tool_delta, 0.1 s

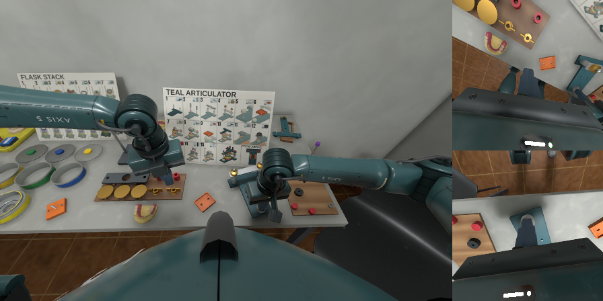R 112 496 230, 0 100 1, -98 0 -18, 0. L -156 381 250, 0 100 0, 95 0 31, 0. Base. Head -2 47. Camera 534, 0 73 69, 100 0 0

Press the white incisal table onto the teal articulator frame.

R500500522500501500501 L502501501500500500501 B500500500
